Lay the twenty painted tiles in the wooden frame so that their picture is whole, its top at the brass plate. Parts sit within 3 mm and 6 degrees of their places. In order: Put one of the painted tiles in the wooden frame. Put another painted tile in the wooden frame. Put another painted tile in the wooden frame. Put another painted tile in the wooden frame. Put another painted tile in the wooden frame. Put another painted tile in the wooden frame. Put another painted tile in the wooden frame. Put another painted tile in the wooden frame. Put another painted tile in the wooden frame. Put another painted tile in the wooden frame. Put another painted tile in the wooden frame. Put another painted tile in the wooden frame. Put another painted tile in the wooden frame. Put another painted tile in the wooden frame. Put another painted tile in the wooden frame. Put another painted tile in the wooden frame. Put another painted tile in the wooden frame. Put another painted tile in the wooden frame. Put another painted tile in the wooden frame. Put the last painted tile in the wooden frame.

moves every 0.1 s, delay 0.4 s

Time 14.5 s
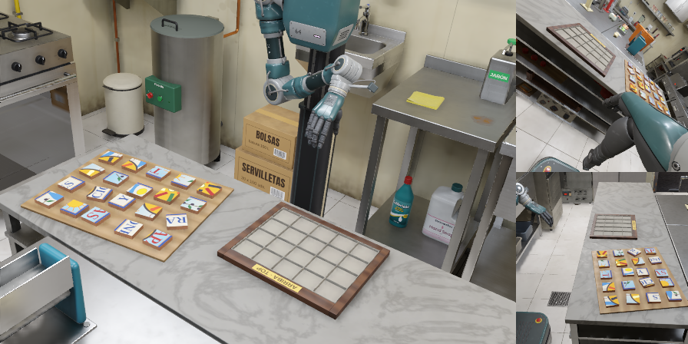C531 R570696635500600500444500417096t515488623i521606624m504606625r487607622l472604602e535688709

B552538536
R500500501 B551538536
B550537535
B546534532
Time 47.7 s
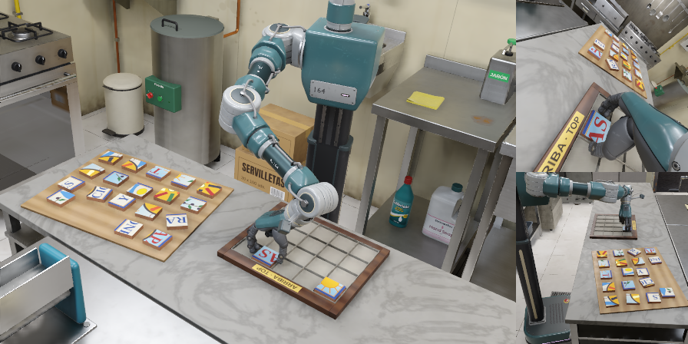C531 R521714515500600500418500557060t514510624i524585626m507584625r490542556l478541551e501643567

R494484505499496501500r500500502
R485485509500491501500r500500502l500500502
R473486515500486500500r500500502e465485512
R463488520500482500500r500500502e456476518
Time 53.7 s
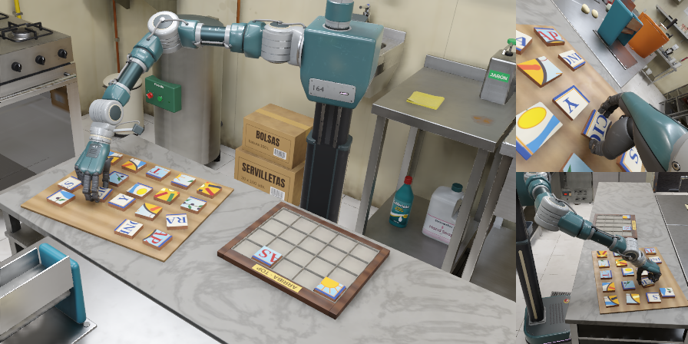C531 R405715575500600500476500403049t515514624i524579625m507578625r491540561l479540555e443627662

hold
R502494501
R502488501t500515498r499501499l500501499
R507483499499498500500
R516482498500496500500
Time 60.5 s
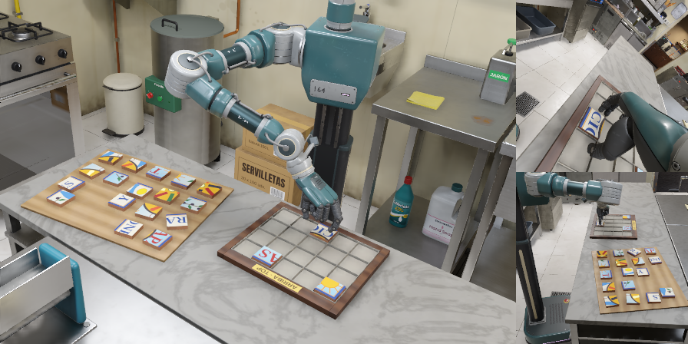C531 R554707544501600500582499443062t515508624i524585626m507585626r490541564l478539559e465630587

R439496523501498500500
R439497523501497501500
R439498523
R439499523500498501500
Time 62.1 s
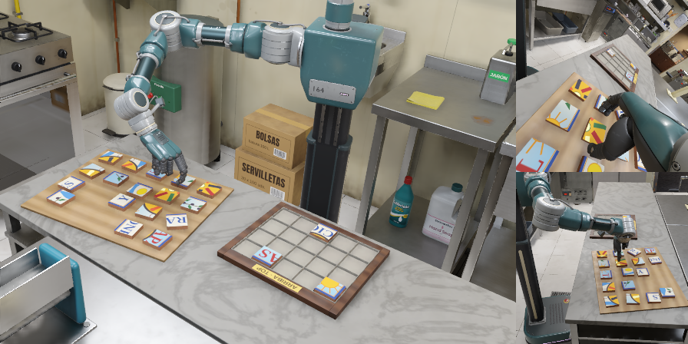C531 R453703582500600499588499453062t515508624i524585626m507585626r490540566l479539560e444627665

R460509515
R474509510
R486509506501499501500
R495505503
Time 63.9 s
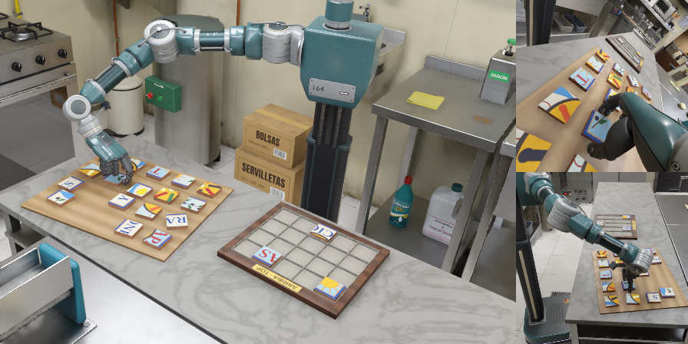C531 R412715596500600500590500457062t515508624i524585626m507585626r490540566l479539560e442630651

hold
hold
R502498500
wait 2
R502499501
Rt500506500i500496500m500494500
R502500501500499501500t500511500i500490500m500489500
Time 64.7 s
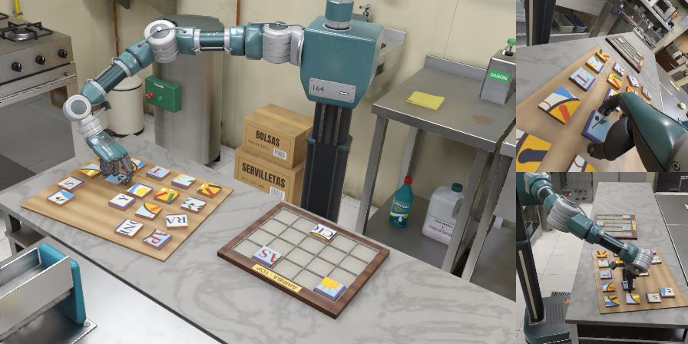C531 R412715596500600500590500457062t515508624i524585626m507585626r490540566l479539560e442630652

R502501501i500490500m500495500
Rt500499500i500495500
Rt500503499i500499499m500497499
Rt500509499i500497499m500494499r500500498l500500498
Rt501516498i499494499m500492498r500500497l501500497
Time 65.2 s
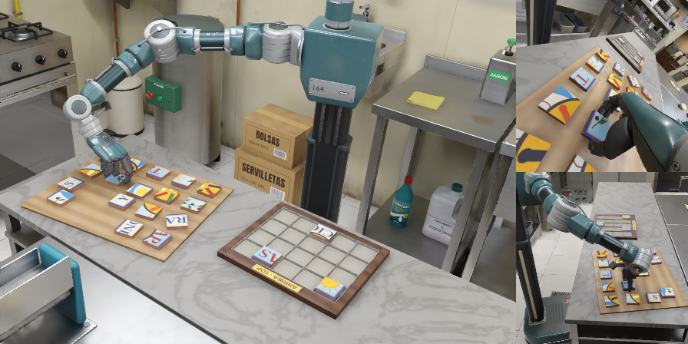C531 R412715596500600500591500458053t515513625i524581626m506580626r490540566l479539560e442630652

hold
Rt501515498i499492499m499492498r500500497l501501497
R502498501r500500497
R502496501r500500497l500500498
R501491501r500500497l500500498
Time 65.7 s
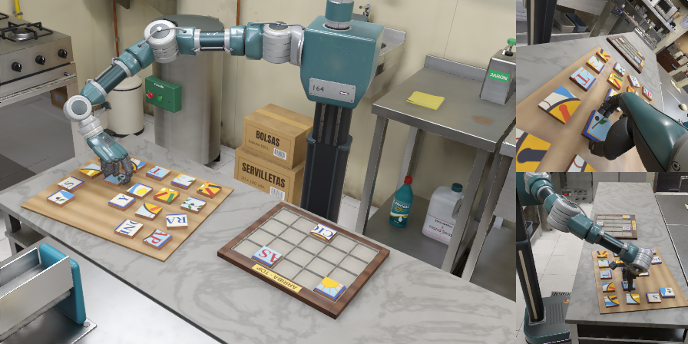C531 R412715596500600500591500458050t515514624i524579625m507578625r490540564l479539558e442630651

R502486500
R508483495499497500500t500515498r500501497l500501498
R517482490500493500500
R527483482500488500500e499493494
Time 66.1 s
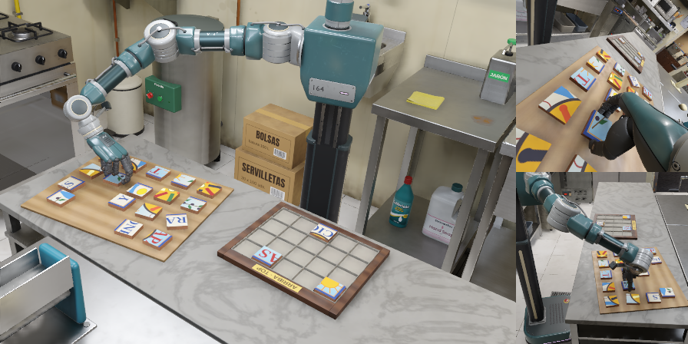C531 R412715596500600500591500458049t515514624i523578625m506578625r490540561l479540555e442630652

R536486475500485500500r499501499l500501499e498493488
R545488468500483500500e499495482
R551491465500481500500e499497475
R553493464500480500500r500501499l500500499e500497468
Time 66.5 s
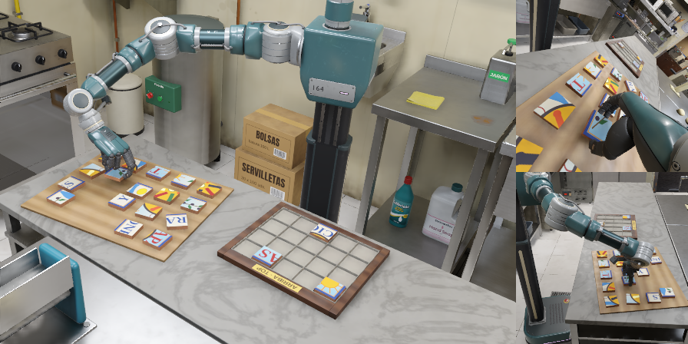C531 R415708594500600500593500463049t515514624i523578625m506578625r491541557l479541552e442628654

R553494464500480500500e502498464
R553496464500480500500e504499458
R553497463500480500500e507498455
R553498463500480500500e510500450
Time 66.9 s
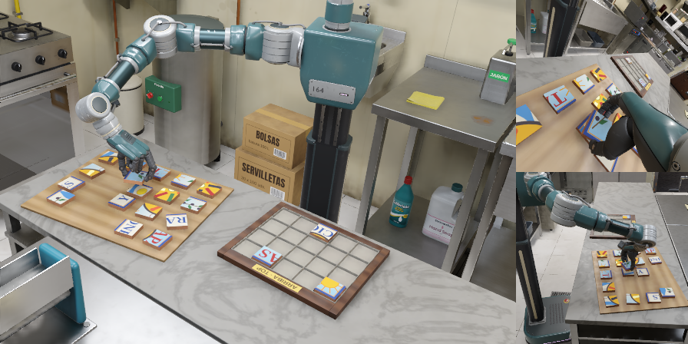C531 R430704583500600500599500483049t515514624i523578625m506578625r490542557l478542552e442626647

R553499463500480500500e515500447
R553500464500479500500e519502446
R553500464500479500500e524504445
R552502464500480500500e529505445
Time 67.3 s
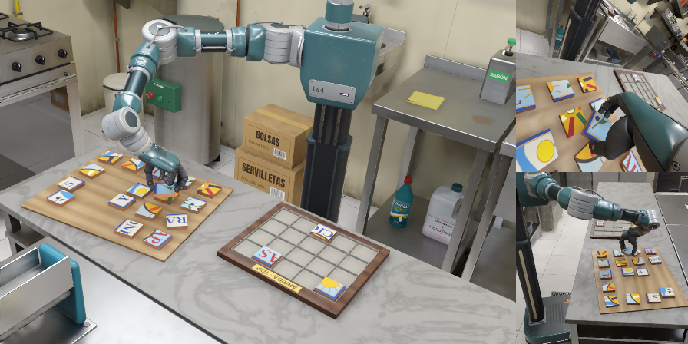C531 R455702564499600500599501517049t515514624i523578625m506578625r490542556l478542551e443624630

R552504464499480500500
R553505464499480500500
R551506465500481500500e547511449
R544508470500483500500e547510456
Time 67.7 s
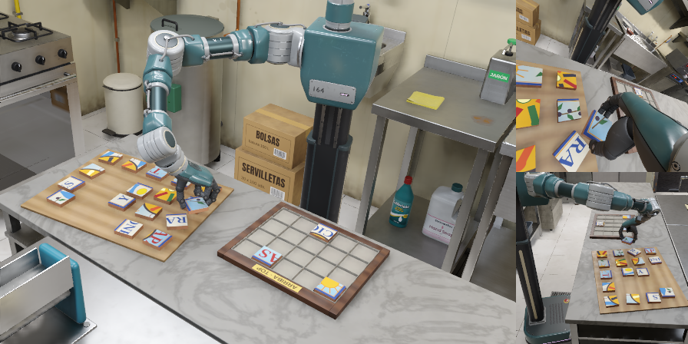C531 R477702548499600500588501547049t515514624i523578625m506578625r490542556l478542551e451625607

R535509476500486500500e542510468
R523510485499491500500
R513509492499494500500
R506505497
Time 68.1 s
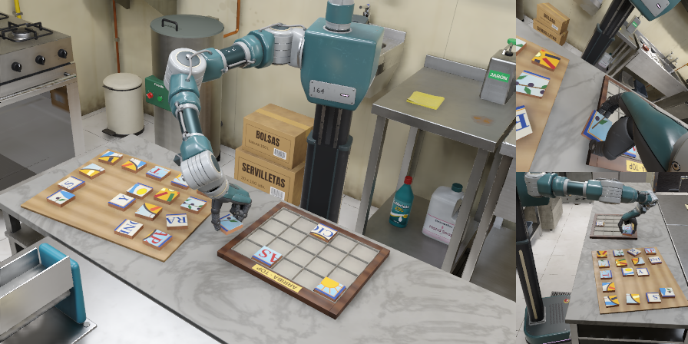C531 R499705532499600500571500570049t515514624i523578625m506578625r490542556l478542551e468628585

hold
R501499501
hold
R501500501
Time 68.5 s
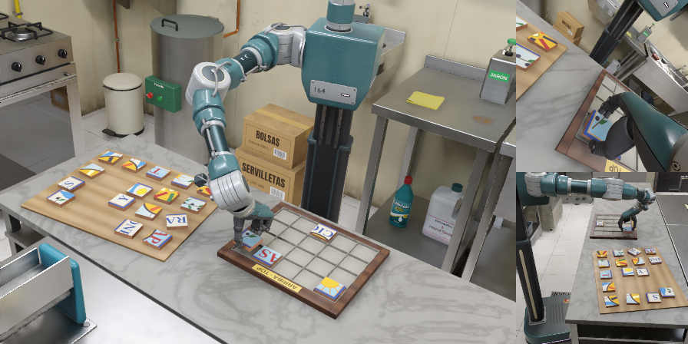C531 R510709524500600500559500581049t515514624i523578625m506578625r490542556l478542551e481632575

R500503502500499500500t500512499i500494500m500493499r500501500
R499507504t500511499i500495500m501494499
R500508503t500510499
R501507502t500509499i500496499m500495499
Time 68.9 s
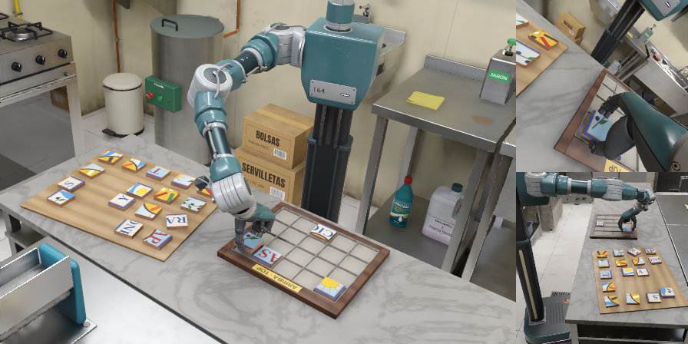C531 R510710524500600500559500581049t515514624i523578625m506578625r490542556l478542551e482633574

hold
hold
Rt501509500
hold
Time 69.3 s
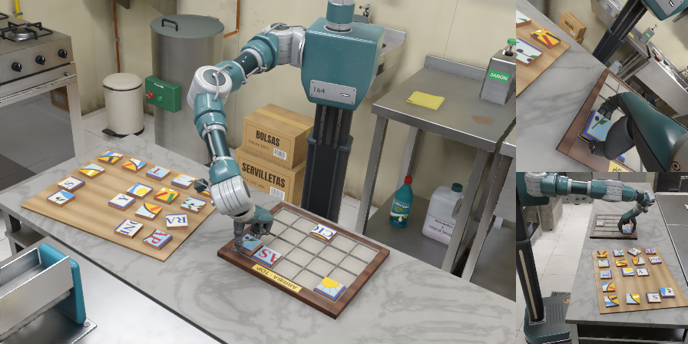C531 R510712524500600500558500582050t515513624i524578626m507578625r490543556l478542551e482634574

Rt501508499i499497500l501500501
Rr500500501
R500499501
hold
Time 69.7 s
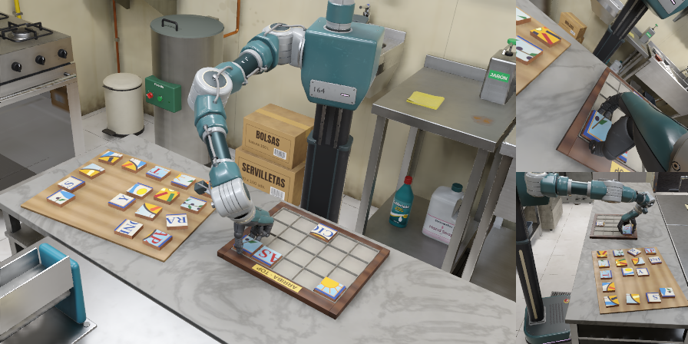C531 R510714524500600500558500582050t515513624i524578625m507578625r490543556l478542551e482635574

hold
hold
R502500501501500500500t500504500i500498500m500498500
R503500501t499500500i500499500m500499500
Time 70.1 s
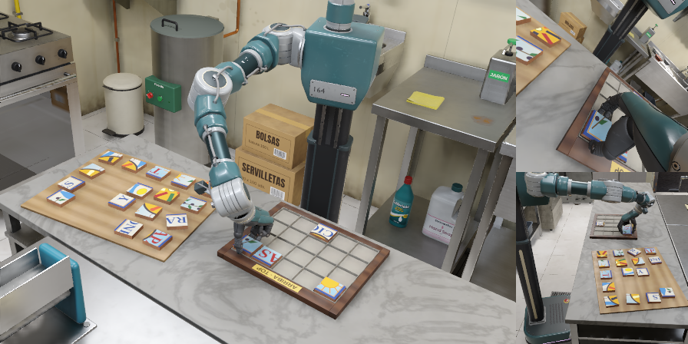C531 R510713524500600500558500582050t515513624i523578625m506578625r490543557l479542552e482635574

Rt500499500i500501500m500501500
Rt500499500i500502500m500502500
Rt500498500i500503500m500503500
Rt500497500i500503500m500503500
Rt500497500i500505500m500505500r500499502l500499502
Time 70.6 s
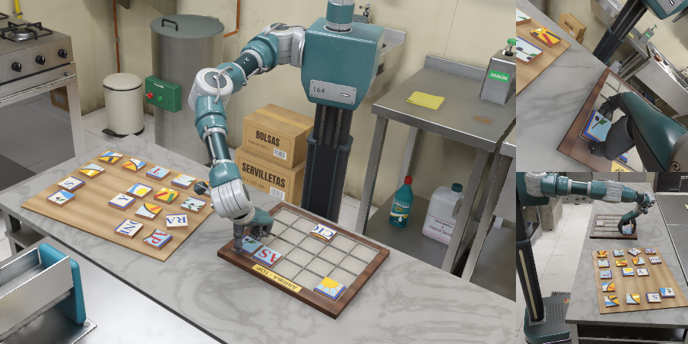C531 R510714524500600501558500582051t515512624i523579625m506578626r490543557l479542552e482635574

Rr500497504l500499503
R501498501r500497504l500499503
R501493501r500500502l501498503
R500487501500501501500r500500502l501498503
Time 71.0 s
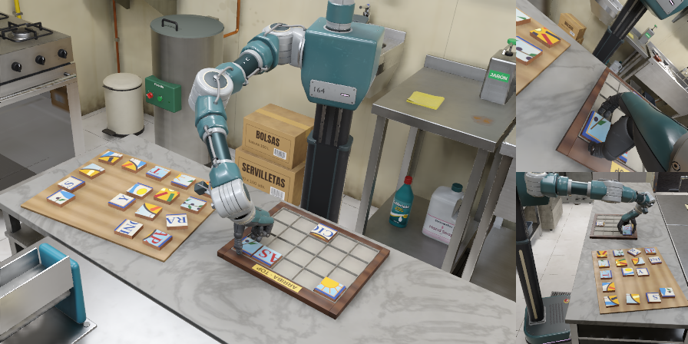C531 R510714524500600501558500582056t515510624i523582625m507581626r490543557l479542552e482635574

R494483502500505501500r500500502l501499503
R486482504499511500500l500500502
R472483506499517500500r500500502e474490517
R460486508500521500500r500500502l500500501e472491520
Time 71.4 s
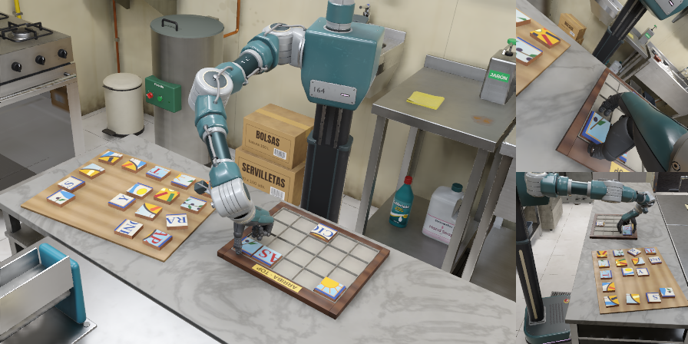C531 R510712524500600501558500582062t515508624i523585625m507585626r490540561l479540555e482635574

R450490509500525500500r500500502l500500501e470493525
R444492510500527500500r500500502l500500501e469498531
R440495511500529500500e471502532
R440497511500529500500e476503529
